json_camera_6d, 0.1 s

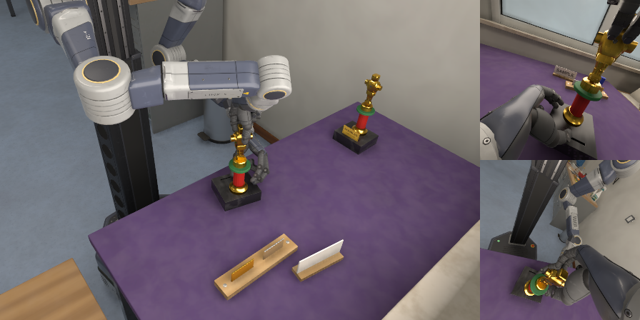R 4 -67 921, -5 76 65, -29 -63 72, 37, tips 15 20 124, 24 72 125, 6 73 125, -10 41 66, -21 39 60. L 11 45 1063, -36 91 -22, -88 -25 41, 52, tips 15 -13 124, 24 -80 126, 6 -81 125, -10 -40 66, -21 -39 60. Base. Camera 774, 5 -76 -65
{"right": {"position": [0.004, -0.067, 0.921], "rotation": [-0.954, 0.155, -0.255, -0.295, -0.634, 0.715], "gripper": 0.037, "thumb": [0.015, 0.020, 0.124], "index": [0.024, 0.072, 0.125], "middle": [0.006, 0.073, 0.125], "ring": [-0.010, 0.041, 0.066], "little": [-0.021, 0.039, 0.060]}, "left": {"position": [0.011, 0.045, 1.063], "rotation": [-0.318, -0.337, -0.886, -0.878, -0.247, 0.409], "gripper": 0.052, "thumb": [0.015, -0.013, 0.124], "index": [0.024, -0.080, 0.126], "middle": [0.006, -0.081, 0.125], "ring": [-0.010, -0.040, 0.066], "little": [-0.021, -0.039, 0.060]}, "base": [0.000, 0.000, 0.000]}

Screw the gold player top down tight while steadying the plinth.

{"right": {"position": [0.004, -0.060, 0.926], "rotation": [-0.955, 0.153, -0.254, -0.292, -0.632, 0.718], "gripper": 0.037, "thumb": [0.014, 0.021, 0.124], "index": [0.024, 0.072, 0.125], "middle": [0.006, 0.072, 0.125], "ring": [-0.010, 0.041, 0.066], "little": [-0.021, 0.039, 0.060]}, "left": {"position": [0.011, 0.045, 1.063], "rotation": [-0.320, -0.337, -0.885, -0.878, -0.245, 0.411], "gripper": 0.055, "thumb": [0.012, -0.011, 0.124], "index": [0.024, -0.080, 0.126], "middle": [0.006, -0.080, 0.126], "ring": [-0.010, -0.040, 0.067], "little": [-0.021, -0.039, 0.060]}, "base": [0.000, 0.000, 0.000]}
